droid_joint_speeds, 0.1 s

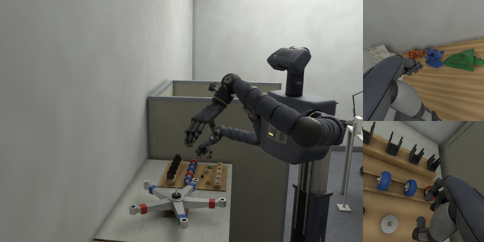R joints -39 21 72 84 51 -54 -14, 69 -731 846, 0 0 -100, 57 -83 0, 19, tips 17 23 107, 17 71 108, 6 43 74, -10 40 66, -21 39 60. L joints 103 32 -73 103 71 -98 66, 546 95 1280, 0 0 -100, -100 0 0, 96, tips 15 12 123, 21 -106 124, 4 -106 125, -13 -107 122, -28 -104 102. Torso joints 791. Base. Camera 1134 1150 1672, -42 -87 -26, -90 43 0

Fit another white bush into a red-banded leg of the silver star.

[-0.21, -0.12, 0.25, -0.51, 0.58, 0.21, -0.71, 0.80, 0.000, 0.000, 0.000, 0.000, 0.000, 0.000, 0.000, 0.000, 0.000, 0.000, 0.000, 0.000, 0.000, 0.000, 0.000, 0.00, 0.00, 0.00, 0.00, 0.00, 0.00, 0.00, 0.00, 0.000, 0.000, 0.000, 0.000, 0.000, 0.000, 0.000, 0.000, 0.000, 0.000, 0.000, 0.000, 0.000, 0.000, 0.000, 0.000, 0.000, 0.000, 0.00]
